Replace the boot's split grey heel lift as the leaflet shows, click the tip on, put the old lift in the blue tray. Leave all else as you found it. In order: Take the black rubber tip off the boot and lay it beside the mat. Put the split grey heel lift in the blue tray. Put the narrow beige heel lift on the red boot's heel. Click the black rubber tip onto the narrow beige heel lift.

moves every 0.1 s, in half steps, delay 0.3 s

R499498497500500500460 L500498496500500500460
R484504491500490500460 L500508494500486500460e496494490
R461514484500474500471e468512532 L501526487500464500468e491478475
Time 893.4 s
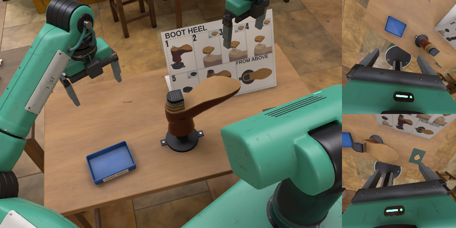C552 R536645425500600500579499561110e625583397 L440648383499600499579501561110e400632309

R436524477500458500500e447516548 L501542481500444500500e487460458
R418532474502446501500e432522557 L500554478500430500500e489444448
R409536470502442501500e420520554 L499558476501422498500e491454453
R409538468500440500500e415530556 L500558474501420498500e488486465
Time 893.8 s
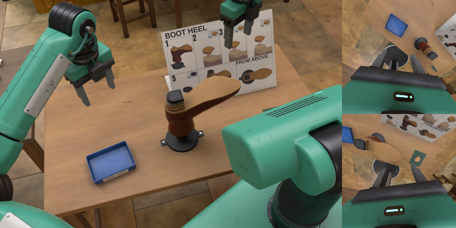C552 R530648423501600500571500571069e622584399 L440652382499600499568501574068e399630307

R409536468500440500500e411530550 L501556475501424498500e487510478
R409536470499440502500e407522538 L501552477500430500500e488516482
R410536471501442503500e408516526 L501542481500442500500e490512487
R417538471502444501500e411536533 L501530486500456500500
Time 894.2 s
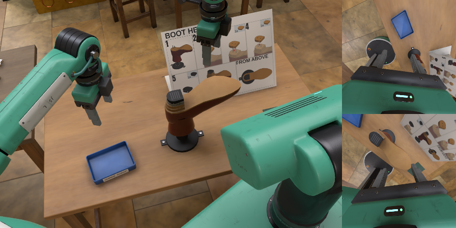C552 R512656417501600500535499594069e607589410 L440664377500600499518501598068e397622297

R428544475502450501500e421576552 L502518490500474500500
R443556481500460500500e435610565 L501508496500488500500
R463558490499474502500e454612557
R481552493499488502500e473582536
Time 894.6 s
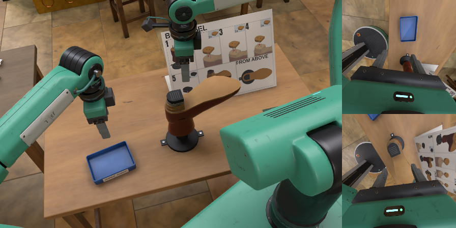C552 R493664411501600501493499600069e588594417 L440673374500600499479501598068e395624294

R496536494e487544516
R500520494500498500500
R501508496
L501498498
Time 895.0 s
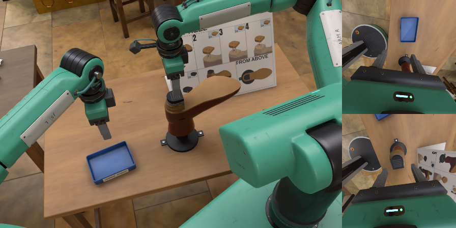C552 R486674409500600500478500597069e578614428 L440674374500600499476501597068e394624293

hold
R500500500
hold
hold
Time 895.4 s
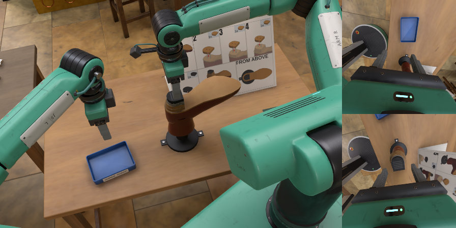C552 R486677409500600500477500597069e577616429 L440673374500600499477501597068e394624293

hold
hold
R503498497
R504496495 L501496496
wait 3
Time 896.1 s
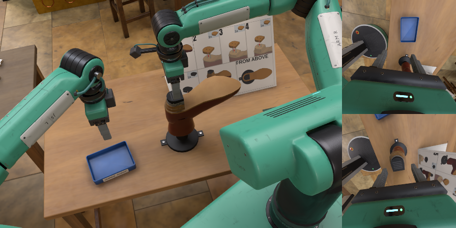C552 R486678409500600500477500597069e577616429 L440673374500600499477501597068e394624293

R500516496
R501532492502498501500
R503538493
R504530495499498502500e499504502
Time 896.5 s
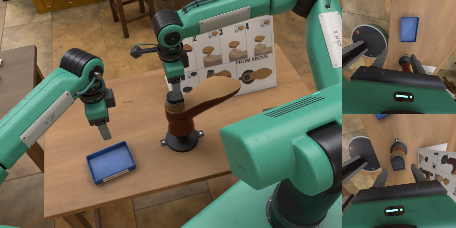C552 R486677408500600500477500597069e578616429 L440673373500600499477501597068e394624293

R503518497e499504502
hold
hold
hold
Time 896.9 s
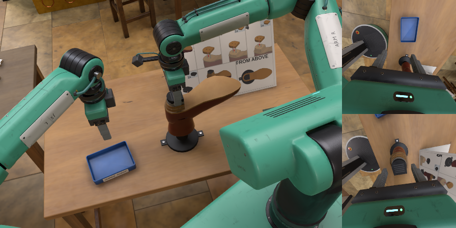C552 R486684407500600500475499597069e577617429 L440673373500600499477501597068e394624293

R504472500e504474491
R513444501e513458484
R532432500e534446479
R558440501e557458482 L503498497
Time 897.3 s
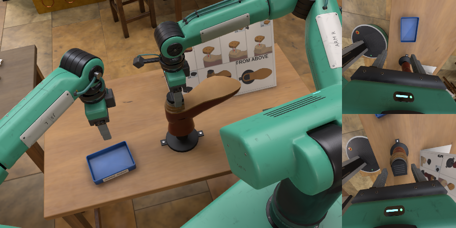C552 R486685407499600500475500597069e577617429 L440673373500600499477501597068e394624293

R580456504
R594476507
R598486507e593502488
R599486505e597496478
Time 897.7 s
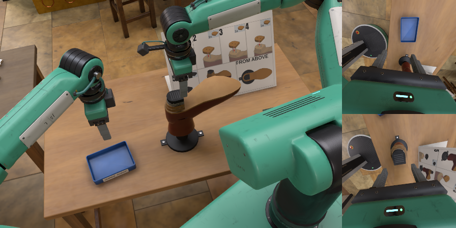C552 R493673408499600501475499597069e585607425 L440673373500600499477501597068e394624293

R599486505e600508477
R599486505e599526479
R599488505e596538480
R599488505e593544477
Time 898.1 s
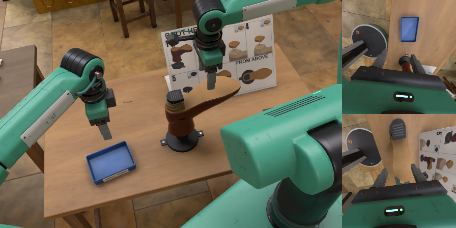C552 R513670410499600501475499597069e606607422 L441673374500600499477501597068e394624293

R595488506
R588488505
R572490503
R553492502
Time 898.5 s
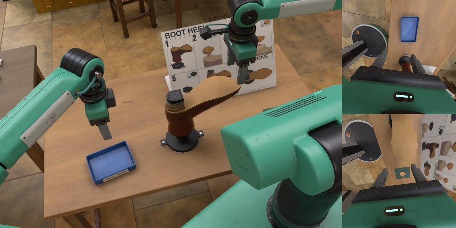C552 R531667412499600501475499597069e628614417 L441673373500600499477501597068e394624293

R530494501
hold
hold
R499498497500500500500
